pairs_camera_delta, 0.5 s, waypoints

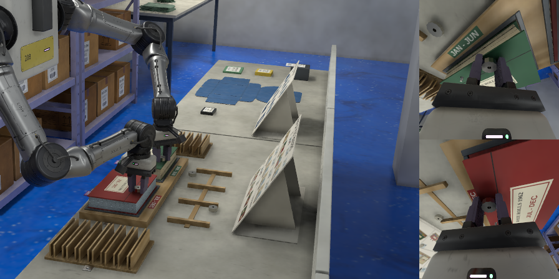R -217 145 1896, -6 94 33, -97 -14 22, 26. L -165 59 2150, -6 94 33, -85 12 -51, 27. Base. Camera 862, 6 -94 -33

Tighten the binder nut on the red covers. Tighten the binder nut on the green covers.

R: position x=-1 y=+0 z=+1 rotation rx=-0.3 ry=+6.4 rz=+2.3 grip=+10 | L: position x=+0 y=-1 z=+0 rotation rx=-0.4 ry=+6.9 rz=+2.5 grip=+15 | base forward=+0 left=+0 turn_left=+0.0
